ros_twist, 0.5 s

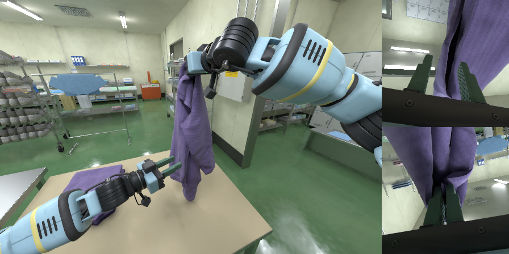R 604 -53 1446, 91 33 -26, -34 94 0, 5. L 510 20 1138, 56 -83 1, 83 56 -1, 38. Base. Head -5 25. Camera 120 -8 1465, 90 -8 -42, -9 -100 0

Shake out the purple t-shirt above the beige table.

right_twist: {linear: {x: 0.000, y: 0.000, z: 0.000}, angular: {x: 0.00, y: 0.00, z: 0.00}}
right_gripper: {position: 0.000}
left_twist: {linear: {x: 0.057, y: -0.077, z: 0.004}, angular: {x: 0.00, y: 0.00, z: 0.00}}
left_gripper: {position: 0.038}
cmd_vel: {linear: {x: 0.000, y: 0.000}, angular: {z: 0.000}}
head: {pan: 0.00, tilt: 0.00}
